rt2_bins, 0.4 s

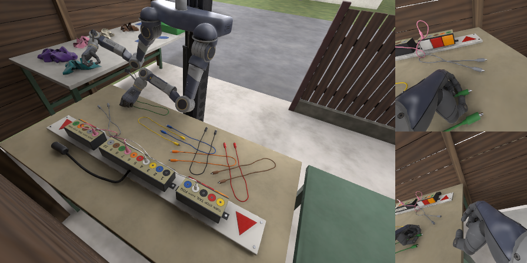R 400 -430 921, 7 82 -57, 100 -9 0, 11, tips 18 28 107, 18 66 108, 6 44 74, -9 40 66, -21 39 59. L 413 -123 776, 15 -43 -89, -95 -33 0, 1, tips 18 -35 105, 19 -58 107, 7 -43 69, -10 -40 61, -21 -40 55. Base. Camera 861 804 1482, -57 -43 -70, -65 76 6

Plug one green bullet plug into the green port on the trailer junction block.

0 128 128 128 128 128 128 224 128 128 128 128 128 128 128 128 128 128 128 128 128 128 128 128 128 151 130 129 126 254 128 127 128 128 129 128 128 128 125 128 128 126 128 127 126 128 128 128
